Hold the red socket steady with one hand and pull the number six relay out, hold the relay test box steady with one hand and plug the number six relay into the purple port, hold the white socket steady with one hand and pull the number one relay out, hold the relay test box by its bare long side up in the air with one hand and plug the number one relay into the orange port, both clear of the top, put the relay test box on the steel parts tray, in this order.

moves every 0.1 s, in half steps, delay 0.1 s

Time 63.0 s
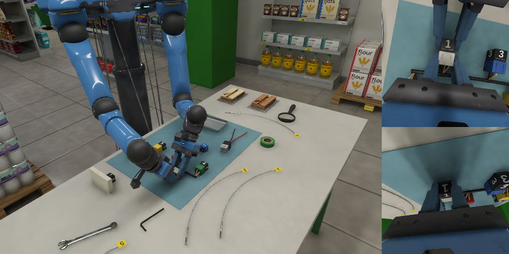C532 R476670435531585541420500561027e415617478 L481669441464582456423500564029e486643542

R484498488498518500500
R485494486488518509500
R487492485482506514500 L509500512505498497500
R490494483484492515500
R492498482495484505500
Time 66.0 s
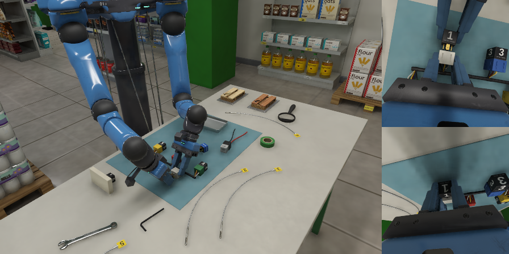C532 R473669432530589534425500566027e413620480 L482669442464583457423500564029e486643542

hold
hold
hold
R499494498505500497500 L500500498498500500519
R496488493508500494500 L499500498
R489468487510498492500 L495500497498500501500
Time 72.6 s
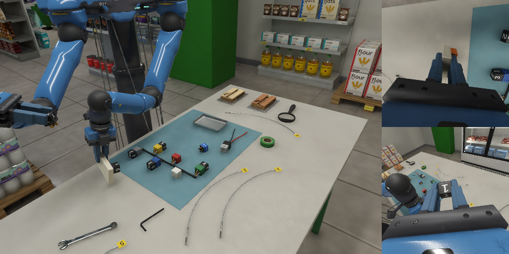C532 R407581401595529509509498400027e364608461 L416649441480598494583520551017e456623512

R571534572500490502500 L573486523470564524500
R580538581500488500500 L573484523466562521500
R583540583502486500500 L571484521463562518500
R582540581501486502500 L569484521461560516500
R582542581501486502500 L569486521458558513500
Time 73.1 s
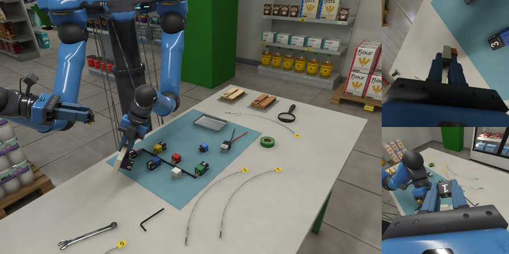C532 R426591420594531518519498402027e374622472 L436645447453588487588545485017e473634522

R582542581500486502500 L567486520454556512500
R580540581500486502500 L565484520453556509500
R578538580502488500500 L561484519453554505500
R564532567502490500500 L548486513452554505500
R541522545 L533486508452554505500
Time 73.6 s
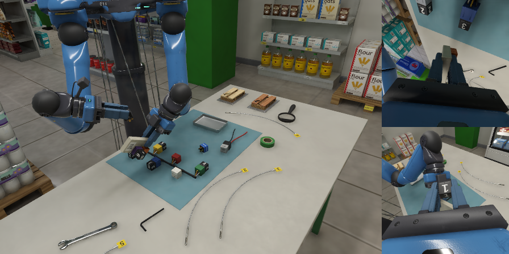C532 R449602442590532529531500405027e386633486 L455641452437575482559533426017e484639530

R522510522500496500500 L519484505452552505500
R506504508 L512484501450550504500
L508484500445548506500
L508484500443546507500
L510484500438540508500
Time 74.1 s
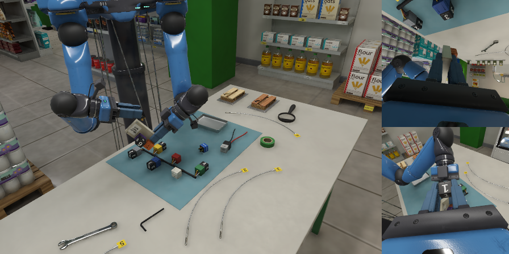C532 R455605448589532532534500406027e388636490 L460637453424563483514491401017e489639531

L510482500436536510500
L510482500432532509500
L509482498431528506500
R500498500 L509482498429524506500
L511482498429520506500
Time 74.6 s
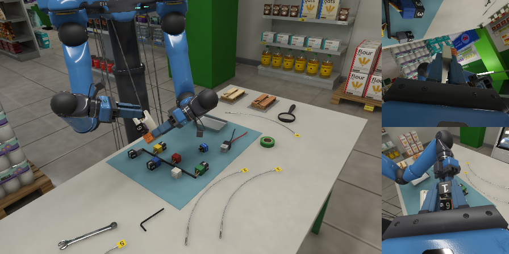C532 R455605448589533532534500406027e388636490 L463632453414545477486434426017e491640535

L511484498429516504500
L511482498430512502500
L508484500442508501500
L506490499459506501500
R503504503 L504494499477504501500
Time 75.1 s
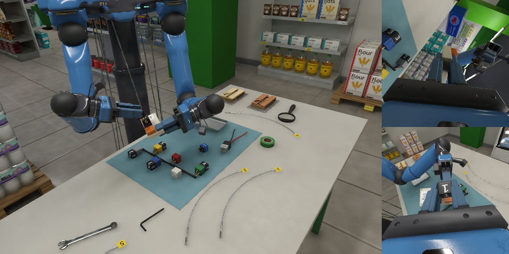C532 R455605448589533532534500406027e388635490 L466628453409525467480404482017e492642541

R511510505
R517518506
R520526509 L500498502500500502500
R519528509
R511520505 L500500500500500500500
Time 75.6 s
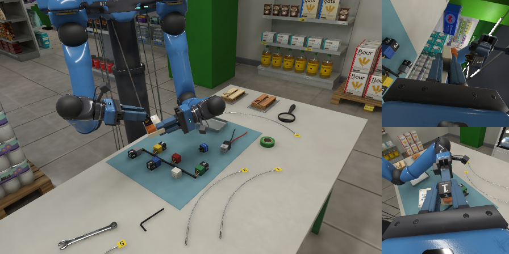C532 R458609449589533533534500406027e389637493 L466627452408521466480402493017e492643541

R504510501
R500504500
hold
L500498502
hold
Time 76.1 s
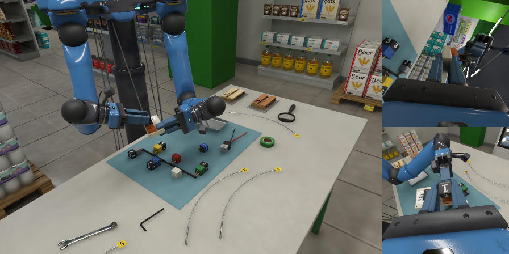C532 R460612450589533532534500406027e389638494 L466627452408521466480402493017e492643541

hold
hold
R500498502
R500496502
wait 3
R500510502
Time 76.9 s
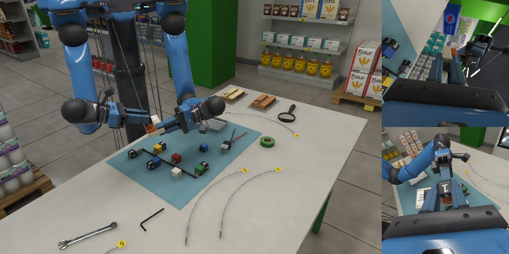C532 R460612450589533532534500406027e389638494 L466627452408521466480402493017e492643541

R501518502
R501516502502502499500
R501510502
R502506500500500500500
R502506500
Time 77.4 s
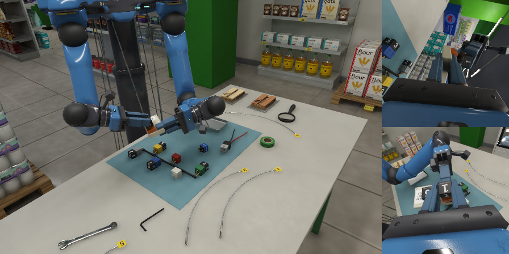C532 R460615450589531532534500406027e389639497 L466627452408521466480402493017e492643541

hold
hold
hold
R501514504492502500500 L496486499497500505500
R502522509487504503500 L497478497494500509500
R504522507495502513500 L496478499
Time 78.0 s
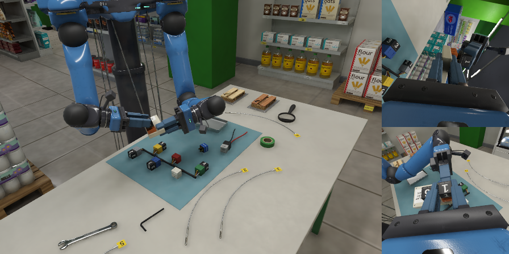C532 R460616450590532531534498406027e389639498 L467627452408522466480402493017e492643541

R505520503508498520500
R506520499517496514500 L497480497496500509500
R504520499520498503500
R500520502510500492500
R499518506497502487500
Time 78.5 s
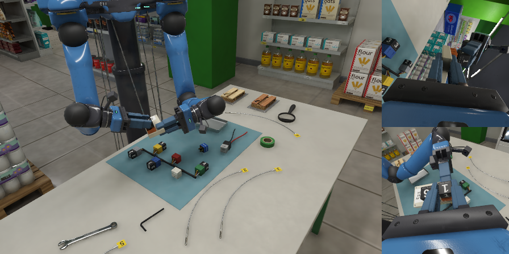C532 R461617450588533534535505406027e389638496 L467627452408522467479402493017e492642541

R500518508486504497500 L496478499
R504518509481504510500
R509518506491500520500
R510518502504498526500
R506520499515498516500
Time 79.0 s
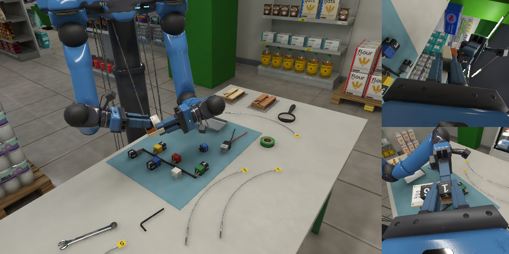C532 R460617451589533530533496406027e389640498 L466627453408522467479402493017e492642541

R502520500520498501500
R499518504511500490500
R499518506497502487500
R502518509486504497500
R506518510481504510500
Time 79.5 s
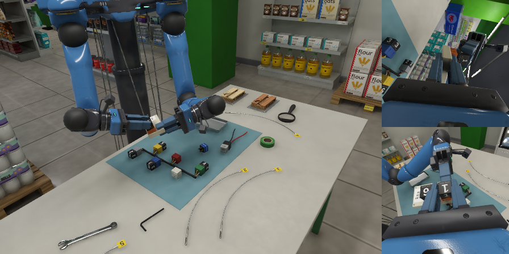C532 R460617450590527533534501406027e388640498 L466627452408523467479403493017e492642541

R509518506491500522500
R508518502506498526500
R506518499517496514500
R502520500520498501500
R499518504509500490500
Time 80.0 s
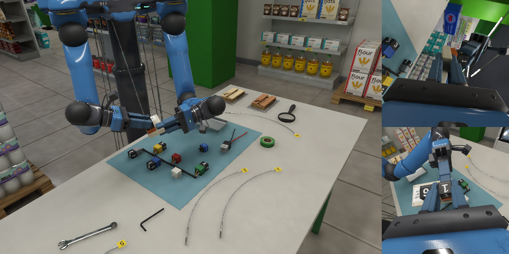C532 R461617450587536533534502406027e390638496 L467627452408522467480402493017e492642541

R499518506495502486500
R502518509486504497500
R506516510483504510500
R509516506491500520500
R508518502505498524500
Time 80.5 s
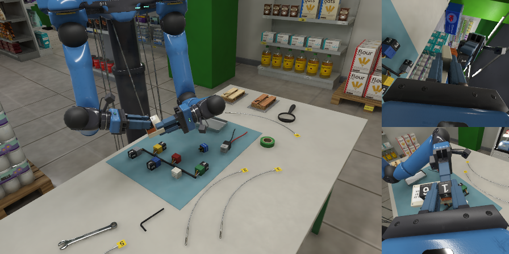C532 R460618451590531530533496406027e388640499 L466627453408522467479403494017e492642541

R506520499515498516500
R502520500520498503500
R500518502511500490500
R501518506497502487500
R502516509489504495500
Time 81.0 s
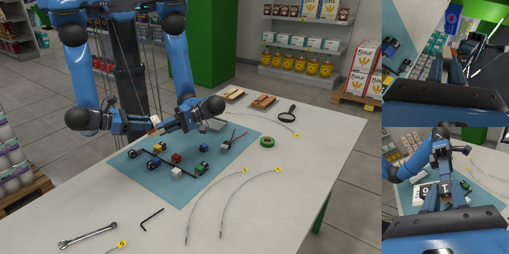C532 R461618450589531534535504406027e389639497 L467627452408523467479403491018e492642541

R506516510484504507500
R507516506493500511500
R505518503507498512500
L495480495
R505518503
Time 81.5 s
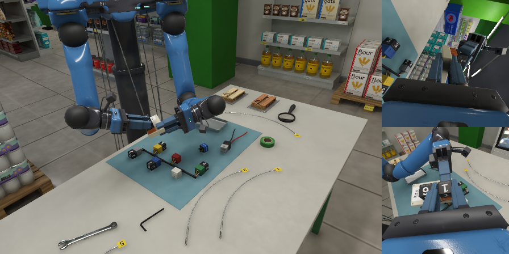C532 R461618451589532531533498406027e388640498 L467627453408522467479402493018e492642541

hold
hold
R506518508501498515500 L496480499
R507518506500498518500
R505518503508498510500
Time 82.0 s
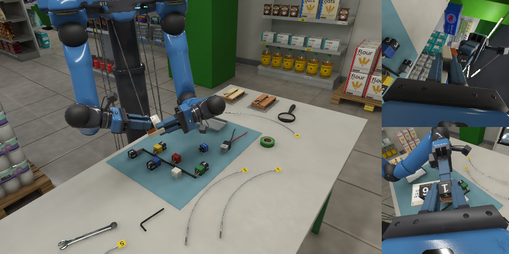C532 R461618450588535532534500406027e389639497 L467627452408522467480402493017e492642541

R504518501516498500500
R501518502510500492500
R501516506501502488500
R502514509497502497500 L494480499
R504514507496500509500 L494482499
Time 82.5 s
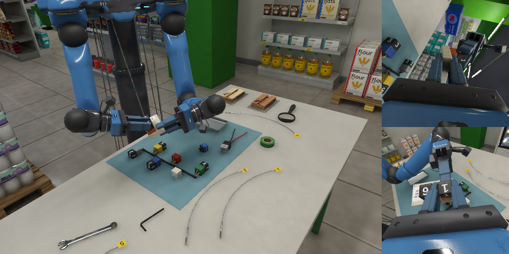C532 R460619450590529533534501406027e388640498 L467627452409523467478403492018e492642541

R507508504498500510500 L496490499496498509500
R506504501499500504500 L500498500499498504500
R504500501500500500500 L500502500500500502500
hold
R500496502501500496500 L498500501
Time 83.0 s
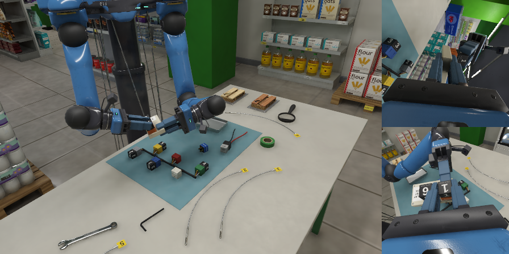C532 R461619450589533532534501406027e389639498 L467628452409522466479403493017e492643541

L498500501500500502500
R502498500
R502498500
hold
R501498502 L498498501
R501500502 L498496501499500504519
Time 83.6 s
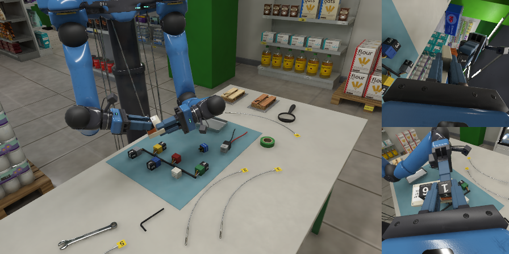C532 R461619450589533532534500406027e389639498 L467628452409523466479403493017e492643541

hold
L498496500
hold
hold
hold
L502500500
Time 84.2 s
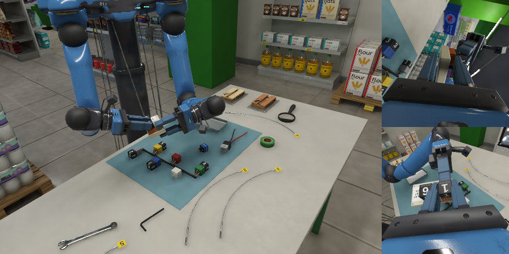C532 R461619450589532532534500406027e389640498 L466627452408521466480402493036e492643541

L509498504
L520494509
L539490516
R503500505 L561488521
R516506518500496502500 L582488519500496500500
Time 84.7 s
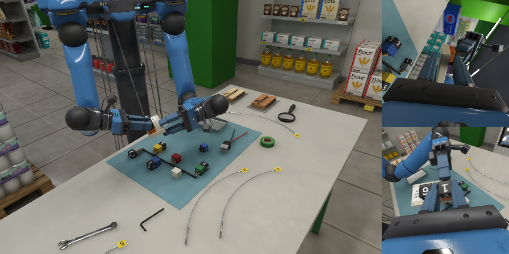C532 R461619450589532532534500406027e389640498 L471626454408521466480402493036e493642542

R531512536497492503500 L597490517498492500500
R551518561497486505500 L609494516498488500500
R567524580497482505500 L616496513500486500500
R574528587497480505500 L620494512500486500500
R573530589496480507500 L620496512500486500500
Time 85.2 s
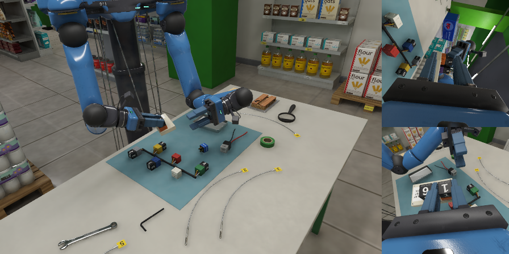C532 R472623463584536540543499410027e393641503 L499624459412520458481402492036e503640541

R575530592494480507500 L620496512500486500500
R575530590494480507500 L617496511500486500500
R573532589496480507500 L600496511498488500500
R573530589496480507500 L580496509498490500500
R573530589494480507500 L546498505500494500500
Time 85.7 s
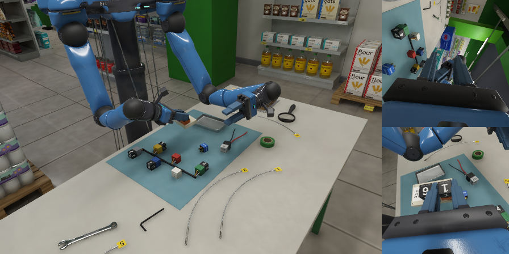C532 R493632488573544553560499420027e401641510 L531623462417520447483402490036e519634540

R573530589494480507500 L518498500
R573530589496480507500
R574528587496480507500 L500500500
R572528585495480505500
R561524572495484505500
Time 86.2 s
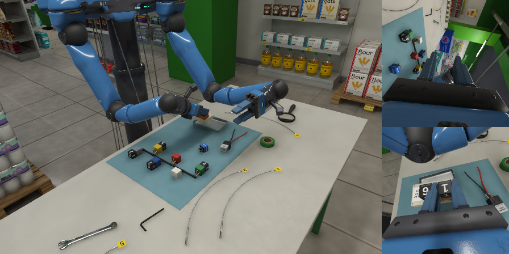C532 R513641513558551564574500433027e415638514 L537623463419520445483402490036e522632540

R532512538497492503500
R508500510
hold
hold
hold
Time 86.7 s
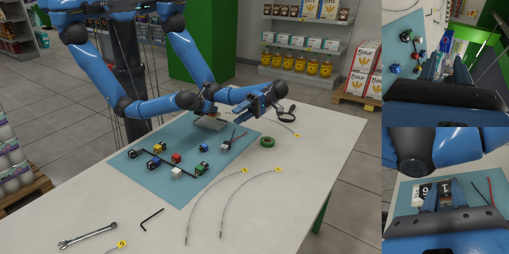C532 R522644522552554566579500439027e421635515 L537623463419520445483402490036e522632540

hold
R502500500
R502500499
hold
hold
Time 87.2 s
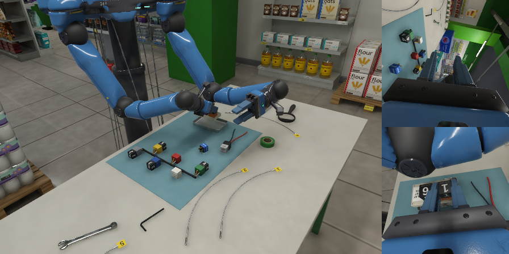C532 R522645522552554566579500439027e422634515 L537623463419520445483402490036e522632540

hold
hold
L512496511500496500500
R500500502 L528492521500490500500
R504508507500498500500 L550486539500484500500
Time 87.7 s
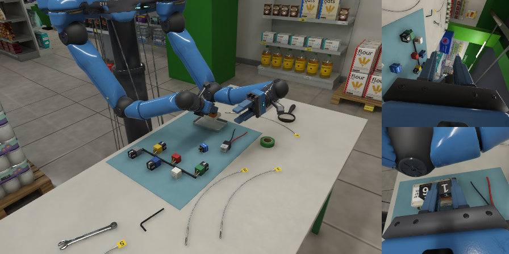C532 R522645522552554566579500439027e422634515 L539622464420520443483402489036e522632541

R509518514500496502500 L570482553500480500500
R514530520500496502500 L580482562500478500500
R517540523500496500500 L582482561500476500500
R513542515 L570482552500480500500
R504540507500498500500 L552486539500484500500
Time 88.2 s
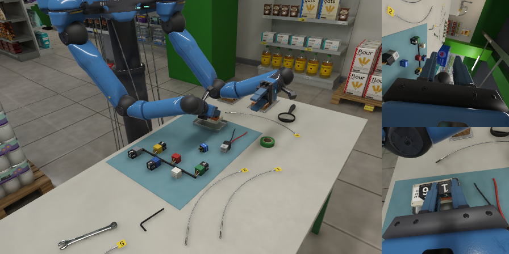C532 R525653527549554568581500442027e423634516 L559618479433520428486402486036e528632549

R500530502 L528492521
R498520500 L509496506500496500500
R498512500 L500498500
R498506500
hold
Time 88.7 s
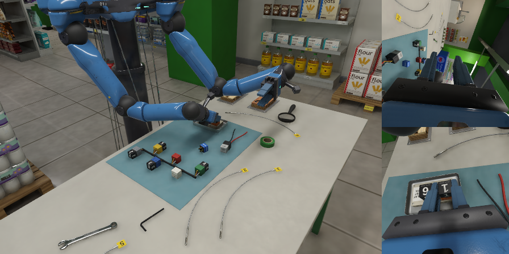C532 R526659527548555568581500442027e423634517 L565617483438520424487402485036e530631553

R500500500
hold
hold
L500500500
hold
R500500500500500500510
R500500500500500500505
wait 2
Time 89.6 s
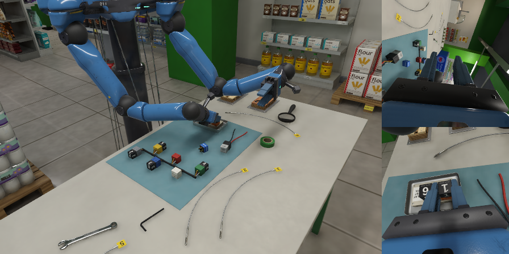C532 R526659527548555568581500442029e423634517 L565617483438520424487402485036e530631553

hold
hold
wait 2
R497496497
R492490490
R484480480
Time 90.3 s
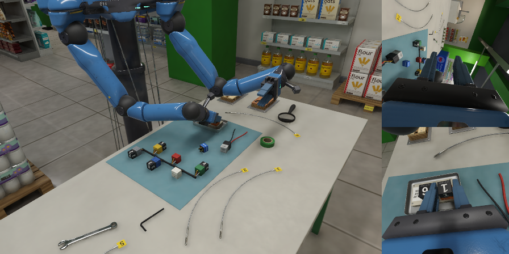C532 R526659527548555568581500442032e423634517 L565617483438520424487402485036e530631553

R477464468
R472442461500500500528
R472420461
R477420468
R484436480
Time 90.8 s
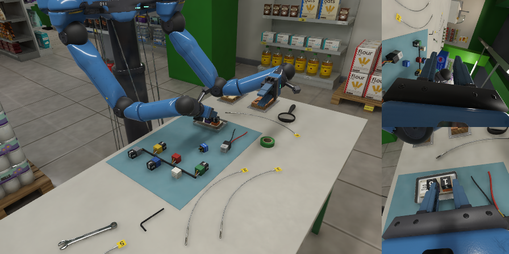C532 R519646518549555568581500442032e422634513 L565617483438520424487402485036e530631553

R492460490
hold
hold
hold
hold
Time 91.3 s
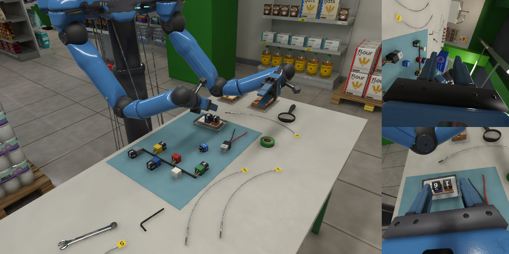C532 R517637515548555568581500442060e423632511 L565617483438520424487402485036e530631553

hold
hold
hold
hold
hold
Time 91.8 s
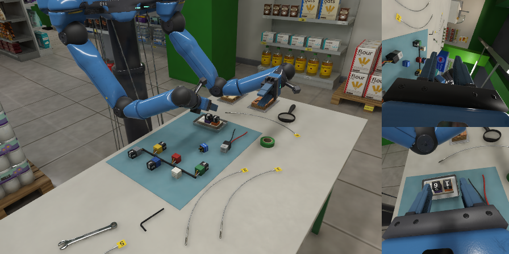C532 R517637515548555568581500442060e423632511 L565617483438520424487402485036e530631553

hold
hold
hold
hold
hold
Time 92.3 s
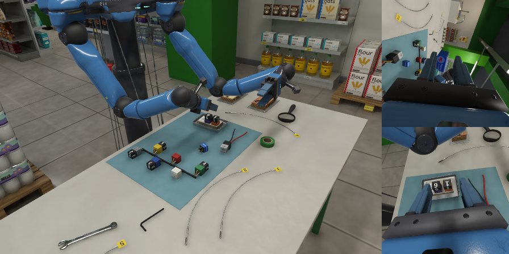C532 R517637515548555568581500442060e423632511 L565617483438520424487402485036e530631553

done
